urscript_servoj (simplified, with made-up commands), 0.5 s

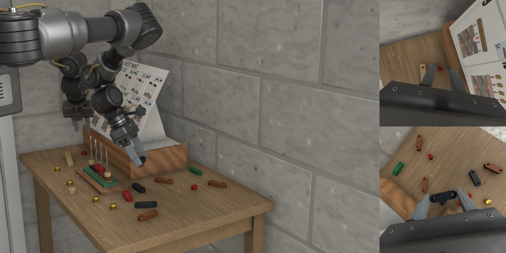R joints 94 7 -131 102 -76 -14 71, 502 -231 106, 20 -42 -88, -90 -43 0, 64. L joints 88 6 -121 70 -66 -19 12, 660 179 108, 38 27 -88, 57 -82 0, 34. Torso joints 780. Camera -583 -1118 589, 81 53 -26, 54 -84 -1
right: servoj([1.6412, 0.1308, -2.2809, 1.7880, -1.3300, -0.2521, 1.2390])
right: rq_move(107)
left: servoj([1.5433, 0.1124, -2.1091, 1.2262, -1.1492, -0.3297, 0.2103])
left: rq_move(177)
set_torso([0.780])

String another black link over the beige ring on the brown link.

right: servoj([1.8223, -0.0538, -2.2394, 2.0551, -1.2723, -0.3347, 1.0445])
right: rq_move(133)
left: servoj([1.5509, 0.1144, -2.1055, 1.2341, -1.1568, -0.3273, 0.2136])
set_torso([0.775])
